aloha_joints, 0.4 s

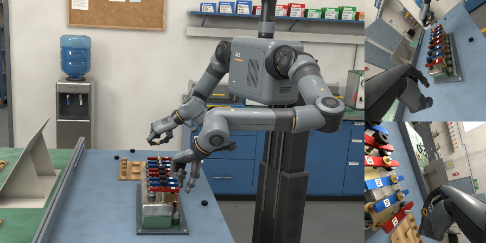R joints 8 40 -59 123 -22 -100 56, 420 -186 206, 2 -51 -86, 100 -7 6, 8, tips 17 29 108, 25 62 108, 6 44 68, -13 42 60. L joints 15 65 -24 103 90 -58 -60, 539 300 217, 17 4 -98, -25 97 0, 13, tips 16 -26 123, 25 -67 125, 6 -43 74, -13 -40 67. Torso joints 891. Base. Camera 1129 1417 719, -44 -87 -23, -89 45 5
[0.265, 1.126, -0.426, 1.799, 1.570, -1.009, -1.048, 0.13, 0.016, -0.026, 0.123, 0.025, -0.067, 0.125, 0.006, -0.043, 0.074, -0.013, -0.040, 0.067, 0.140, 0.696, -1.030, 2.149, -0.392, -1.746, 0.980, 0.08, 0.017, 0.029, 0.108, 0.025, 0.062, 0.108, 0.006, 0.044, 0.068, -0.013, 0.042, 0.060, 0.891, 0.000, 0.000, 0.000]

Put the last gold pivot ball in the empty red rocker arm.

[0.265, 1.126, -0.425, 1.799, 1.571, -1.009, -1.049, 0.13, 0.016, -0.026, 0.123, 0.025, -0.067, 0.125, 0.006, -0.043, 0.074, -0.013, -0.040, 0.066, 0.138, 0.665, -1.060, 2.084, -0.411, -1.713, 1.001, 0.04, 0.018, 0.032, 0.106, 0.025, 0.060, 0.108, 0.006, 0.044, 0.068, -0.013, 0.042, 0.060, 0.891, 0.000, 0.000, 0.000]
